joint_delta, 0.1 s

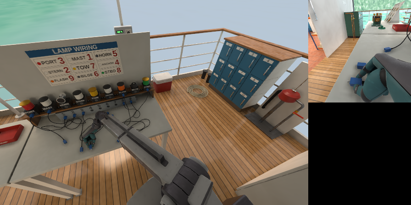R joints -22 74 221 52 -84 -51, 565 391 18, -62 14 -77, 23 97 -1, 0, tips 12 36 121, 17 60 122, 7 33 79, -8 29 72, -17 30 62. Torso joints 673. Base. Camera 27 137 836, 64 -31 -71, -44 -90 0

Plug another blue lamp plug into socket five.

R522511481505504513500t505519493i501485496m500499496r500499496l501500497 B500500500
